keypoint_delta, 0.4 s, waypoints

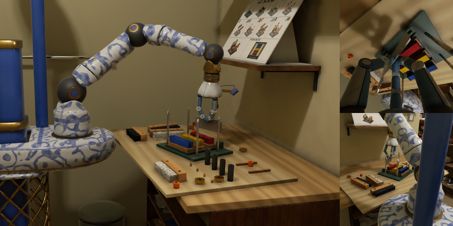R 155 316 1494, -3 99 10, -61 7 -79, 1, tips 0 -15 145, 5 2 146, -6 2 146. Base. Camera 445, 0 20 98, 100 -3 0

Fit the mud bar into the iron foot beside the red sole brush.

R514519510499500495483498498t500508495i483491488m515493489 B500500500
